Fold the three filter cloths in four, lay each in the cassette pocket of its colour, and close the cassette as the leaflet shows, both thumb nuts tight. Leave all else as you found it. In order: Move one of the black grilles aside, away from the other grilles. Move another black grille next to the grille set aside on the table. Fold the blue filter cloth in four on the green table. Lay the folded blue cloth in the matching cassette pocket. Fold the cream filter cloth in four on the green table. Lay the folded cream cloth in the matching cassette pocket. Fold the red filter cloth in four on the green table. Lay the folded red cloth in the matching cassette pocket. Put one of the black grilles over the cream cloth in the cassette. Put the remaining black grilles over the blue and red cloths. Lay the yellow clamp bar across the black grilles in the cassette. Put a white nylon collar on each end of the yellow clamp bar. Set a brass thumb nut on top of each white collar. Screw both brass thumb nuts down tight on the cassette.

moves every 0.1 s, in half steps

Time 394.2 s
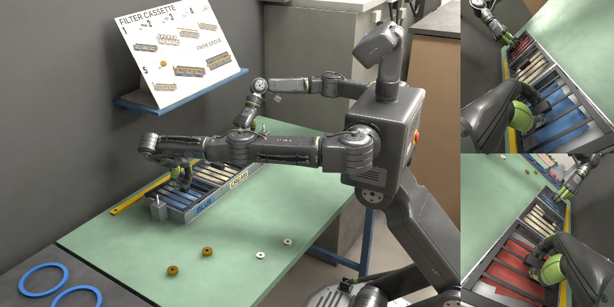C529 R510712663500600498440499420019t515531624i524564625m506565625r490543556l478542551e597666688 L450710587497600500438498422018t515469624i524435626m506436625r490457556l478458551e504657550

hold
hold
hold
R502500500 L506498498
R502504498 L506502498
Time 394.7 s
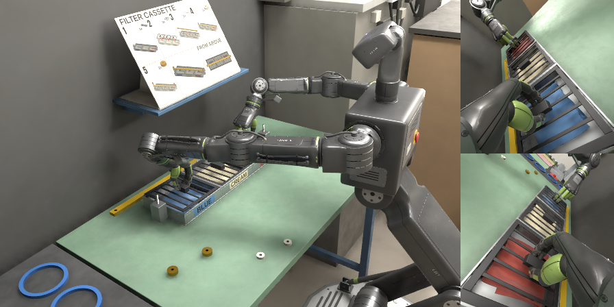C529 R510712663500600498440499420019t515531624i524564625m506565625r490543556l478542551e597666688 L450711587497600500438498422018t515469624i524435626m506436625r490457556l478458551e503657549

R502504498 L506504498e495504484
R502504498 L506504498e497502478
R502504498 L508504497e497502480
R502506498500502500500 L506502498e499502484
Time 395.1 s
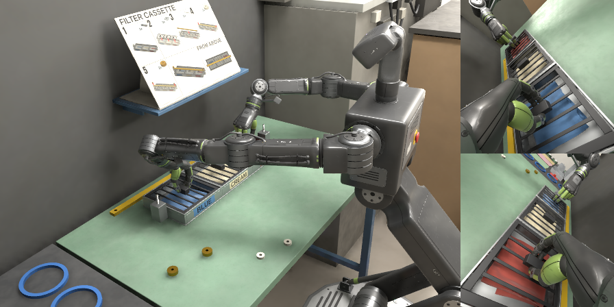C529 R510713663500600498440498420018t515531624i524564625m506565625r490543556l478542551e597666688 L450712586497600500438498422018t515469624i524435626m506436625r490457556l478458551e502658545

R502508500 L506504498e499504488
R502508500t501508498e496500494 L506504498e501506492
Le504506498
hold
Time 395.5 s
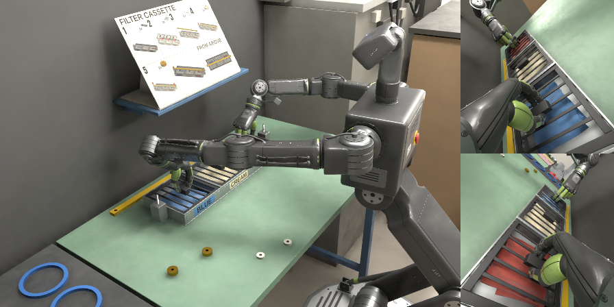C529 R509715663500600498439499421018t515531624i524564625m506565625r490543556l478542551e597667688 L450713586497600501438499421018t514469624i524435626m506436625r490457556l478458551e502658543

R504504498 L506504500500500500500
Lt501493498i499504499
Rt501506499i499496499 Lt501495499i499503500m500504499
Rt500502500i500499500m500499500 L506498498t500498500i500501500m500501500
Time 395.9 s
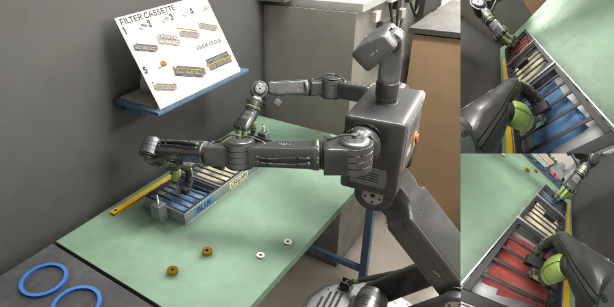C529 R510715663500600498439499421019t516531624i524564625m506565625r490543556l478542551e597667688 L450713586497600501438499422019t514469624i524436626m506436625r490457556l478458551e502659543

Rt500499500i500501500m500501500 Lt500501500i500499500m500499500
R502496500t500497500i500503500m500503500 Lt500503500i500496500m500496500
Rt500495500i500505500m500505500 L506496498t500505500i500494500m500495500
Rt500493500i500506500m500505500r500498504l500499501 Lt500506500i500494500m500494500r500502503l501502502
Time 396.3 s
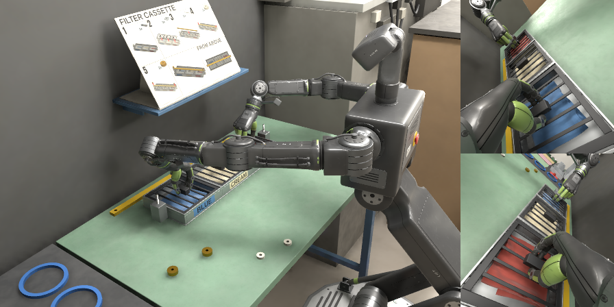C529 R510715663500600498439499421027t515527624i524568625m506569625r490543556l478542551e597667688 L450713586497600500438499422027t514473624i524431626m506432625r490457556l478458551e502658542

Rt500495500i500504500m500503500r500499503l501498505 Li500497499m500497500r500503504l500501503
Rr500498507l500499504 Lt501503500r500502507l501502505
R502494500t500499500r500500504l500499503 L506494498m500499500l500501503
R504480498r500500504l500500502 L508480497r500500504
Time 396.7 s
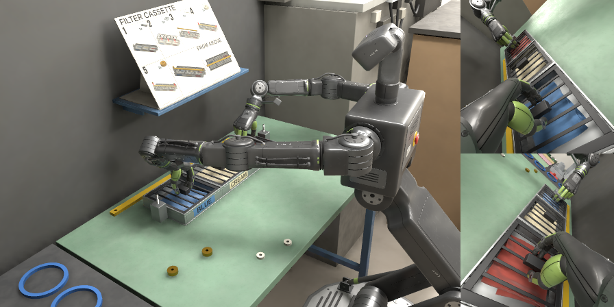C529 R510714663500600498439499421033t515523624i524571625m506571625r490541562l478540556e597667688 L450713586497600500438499422033t515477624i524429625m506429625r490460563l478460556e501658541

R506466496t500499500r500500502 L510466495r500500502l500500502
R506458496r500500502l500500502 L512458493r500500502
R506460498r500500502 L512462493r500500502
R504474498r500500502l500500502 L508476497l500500502
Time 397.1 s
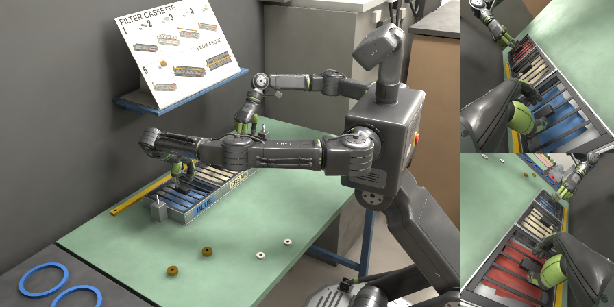C529 R510706662500600498439499421033t515523624i524571625m506571625r490541565l478540558e597664689 L452705585497600501438499422033t515477624i524429625m506429625r490460566l478460558e500653534

R502490500r500499501 L506490500
Rr500499501l501500501
Ll501501501
Rl501499501
hold
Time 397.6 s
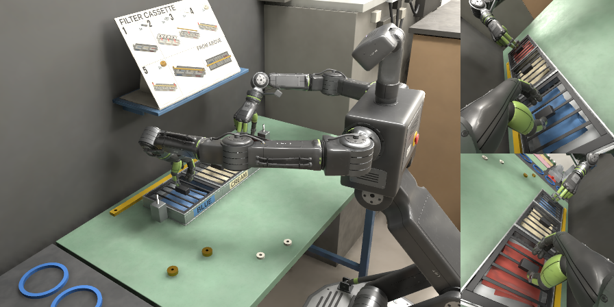C529 R510706662500600498439499421033t515523624i524571625m506571625r490540566l479539560e597664689 L452704585497600501438499422033t515477624i524429625m506429625r490460566l479461560e500653533

L506498498
L508496497
hold
hold
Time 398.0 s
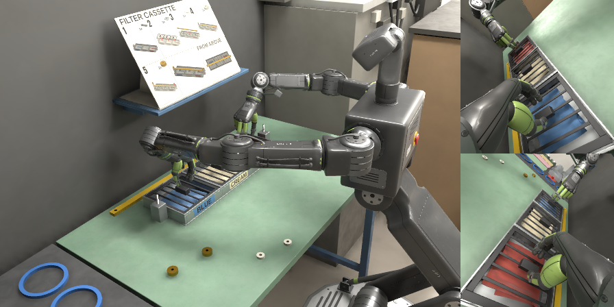C529 R510706662500600498439499421033t515523624i524571625m506571625r490540566l479539560e597664689 L452704585497600501438499422033t515477624i524429625m506429625r490460566l479461560e500653532

hold
R514492501500512500500 L510496493500486500500
R524488502500522500500 L515492487500474500500
R530484502502526500500 L517486481500470500500
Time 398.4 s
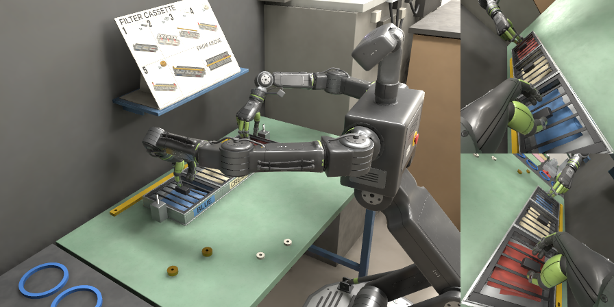C529 R513705663500600498431499428033t515523624i524571625m506571625r490540566l479539560e601663691 L454703584497600500448498415033t515477624i524429625m506429625r490460566l479461560e500652524

R528484502502528500500 L517486481502470500500e504482438
R526484502500528500500e541484517 L515488483502470500500e508482441
R528486504500526500500 L515490485500470498500
R526484504500526502500 L515488487502470498500
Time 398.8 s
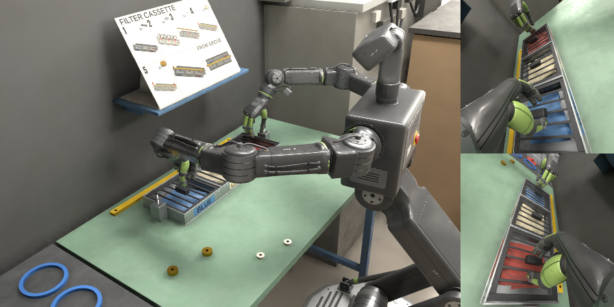C529 R519702664500600499418500443033t515523624i524571625m506571625r490540566l479539560e610660695 L457701580498600499469499405033t515477624i524429625m506429625r490460566l479461560e501648510

R528488502500528500500 L515492483502470500500
R528484502500528500500 L515488483502470500500
R528484502500526500500 L515488483500472500500
R528486504500526500500 L515488485500472498500
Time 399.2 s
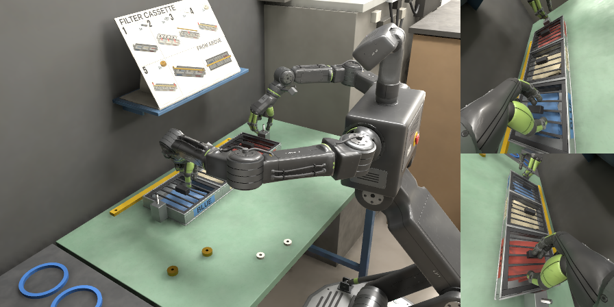C529 R525699664500600499408499462033t515523624i524571625m506571625r490540566l479539560e618658697 L460700576499600500490500400033t515477624i524429625m506429625r490460566l479461560e505646499

R526486504502528500500 L515488485500470498500
R526486504502528500500 L515488485500470500500
R526486506500526500500 L513490483500470500500
R523492520500528500500 L501490486500470500500e513486479
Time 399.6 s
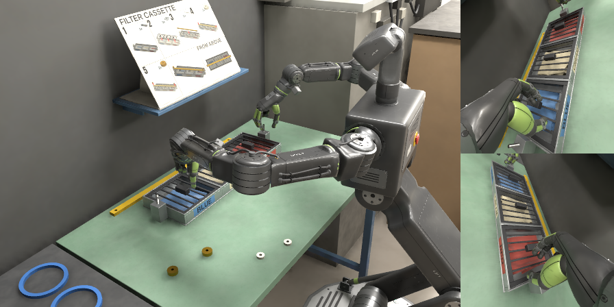C529 R530697665500600500402500479033t515523624i524571625m506571625r490540566l479539560e624656698 L462698573500600500510500401033t515477624i524429625m506429625r490460566l479461560e508644491

R518494537500530500500t500499500m500501500 L487492491500470500500t500501500i500499500e507488489
R515496547500532498500 L480492493500472500500e504486498
R513496549500532500500 L479494491500472500500e504486498
R515498547500532500500 L479492491500470500500e504494496
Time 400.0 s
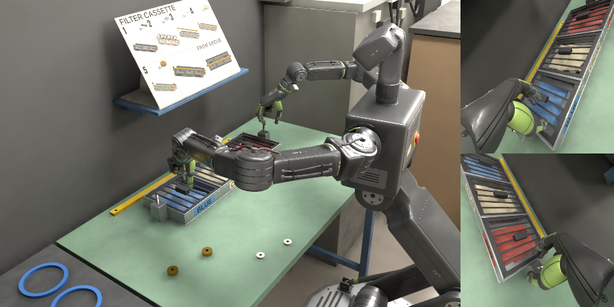C529 R533696676500600500400500506035t515522624i524571625m506572625r490540566l479539560e629655699 L457697571500600500535500406035t515478624i524428625m506429625r490460566l479461560e510641489

R517496547500532500500i500501500 L481492491500470502500e502494498
R515496547500532500500 L481494491500470502500e502490500
R515496547500532500500 L479492491500470500500e502488502
R515496547500532500500 L479492491500470500500e500490504
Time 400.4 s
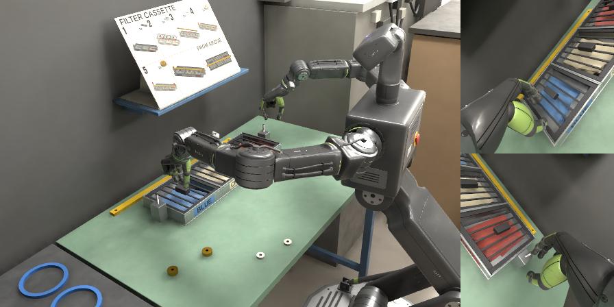C529 R536696686500600500404500530035t515522624i524572625m506572625r490540566l479539560e634655699 L453696570500600500555500417035t515478624i524428625m506429625r490460566l479461560e510640489

R513496547500530500500 L479492491500470502500m500499500e498490506
R515498547502532500500 L481492491500470502500e499486508
R515498545502532500500 L481492491500470500500
R515496545500532500500 L479492491500470500500
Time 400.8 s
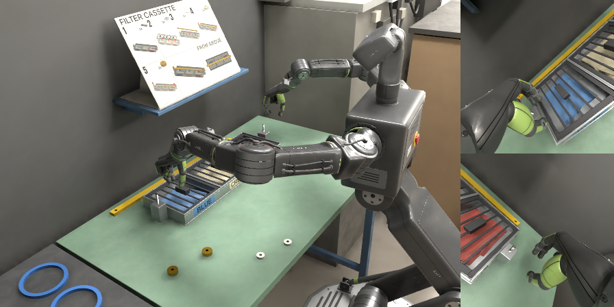C529 R539696696500600500414500551035t515522624i524572625m506572625r490540566l479539560e636654699 L448694568500600501573500431035t515478624i524428625m506428625r490460566l479461560e510637490

R513496543500530500500 L481494491498472500500
R510496527500518500500e500494500 L490496495498484502500
Re500494502 L498496498
L502496500500500500500
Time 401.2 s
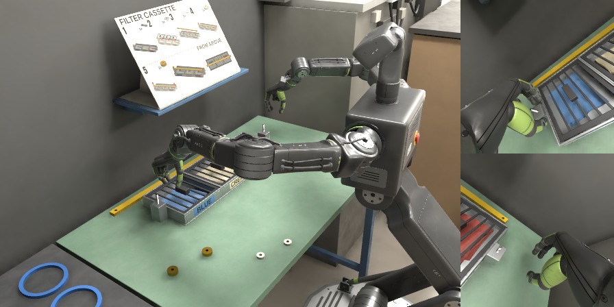C529 R540695701500600500421500561035t515522624i524572625m506572625r490540566l479539560e636653699 L446694567500600500579500439035t515478624i524428625m506428625r490460566l479461560e510635491

hold
L502498500
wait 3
L500498500
hold
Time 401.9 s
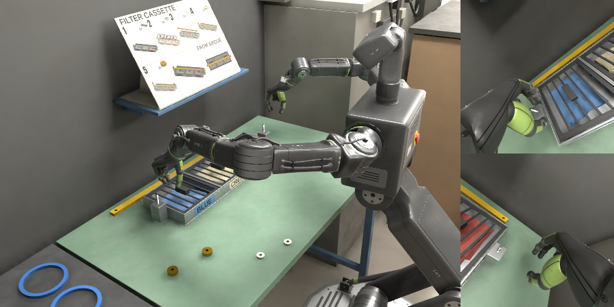C529 R540695701500600500420500561035t515522624i524572625m506572625r490540566l479539560e636654699 L445694567500600500579500439035t515478624i524428625m506428625r490460566l479461560e510635492

hold
hold
B503503500
B511512500
B522523500
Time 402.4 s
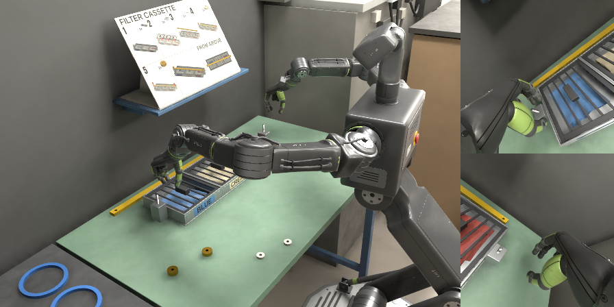C529 R539695701499600500420500561035t515522624i524572625m506572625r490540566l479539560e634654698 L444693567499600500579500439035t515478624i524428625m506428625r490460566l479461560e507635491

R490500495 B531533499
B535537499
B534535500
B527528500
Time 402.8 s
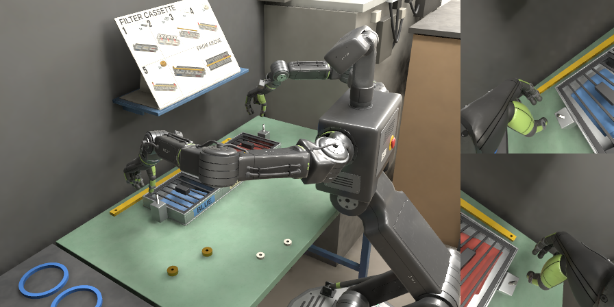C529 R517695695501600500420500560035t515522624i524572625m506572625r490540566l479539560e614654693 L422695561501600500579500439035t515478624i524428625m506428625r490460566l479461560e487635486

B515516500
hold
hold
hold
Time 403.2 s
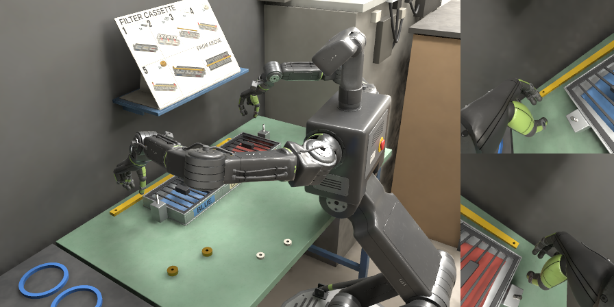C529 R514695694500600500421500561035t515522624i524572625m506572625r490540566l479539560e610654691 L419693560500600500579500439035t515478624i524428625m506428625r490460566l479461560e482635483

hold
hold
hold
hold
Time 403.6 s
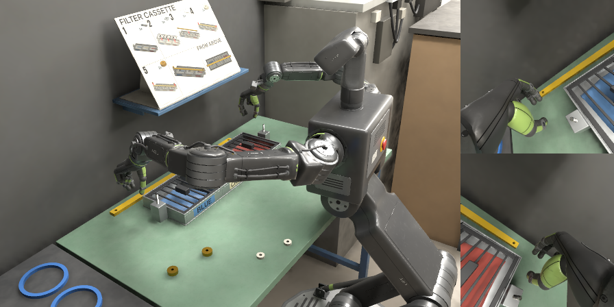C529 R512696694500600500420500561035t515522624i524572625m506572625r490540566l479539560e609654691 L417695560500600500579500439035t515478624i524428625m506428625r490460566l479461560e482635484

hold
hold
hold
R489506513 L475510514
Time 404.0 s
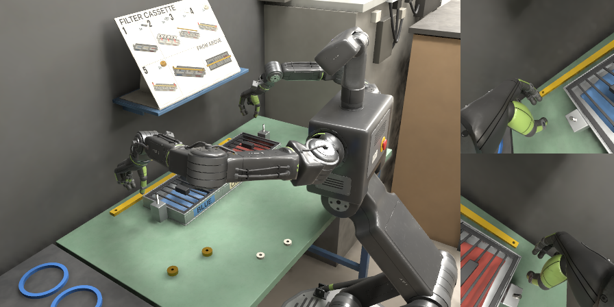C529 R513695694500600500421500561035t515522624i524572625m506572625r490540566l479539560e609654691 L418694560500600500579500439035t515478624i524428625m506428625r490460566l479461560e482635484

R478516524 L450520527
R472520530 L440526532
R472518532 L442524532
R476516530 L444522530
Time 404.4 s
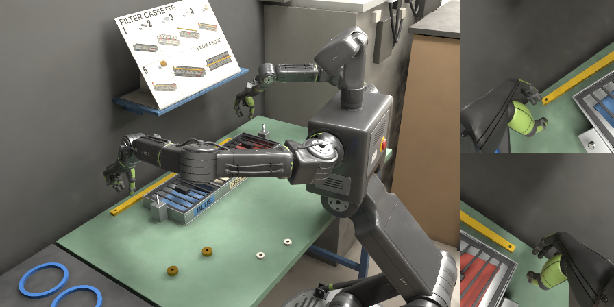C529 R507699700501600499420501561035t515522624i524572625m506572625r490540566l479539560e604655691 L406699566501600500579499439035t515478624i524428625m506428625r490460566l479461560e476639497

R478516528502502502500 L448522528
R481522521 L463526520
R485530515 L479532511e492522537
R487534511500500500500 L486534507e494522528
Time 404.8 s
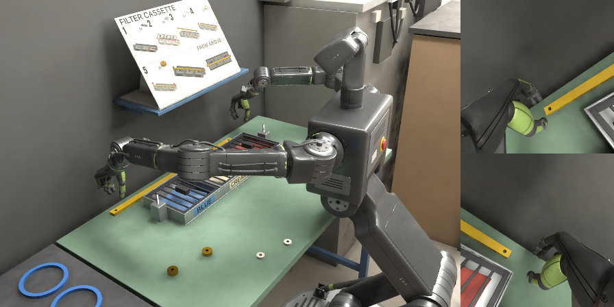C529 R503705705500600500421500561035t515522624i524572625m506572625r490540566l479539560e600657691 L397706571501600500579499439035t515478624i524428625m506428625r490460566l479461560e473645508

R487534511 L489532509e496522528
R487532513 L491534509
R489530511 L490532507
R494520506 L494518504
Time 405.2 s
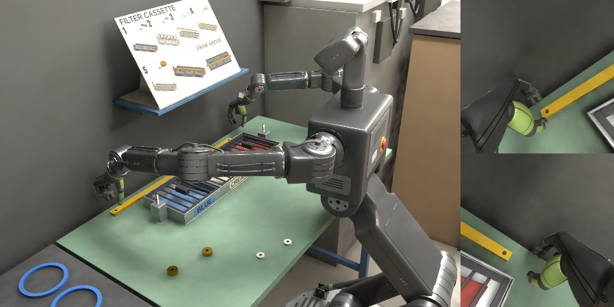C529 R500713708500600500421500561035t515522624i524572625m506572625r490540566l479539560e596660690 L394713573500600500579500439035t515478624i524428625m506428625r490460566l479461560e472650513

L498504500
L502496498
hold
hold
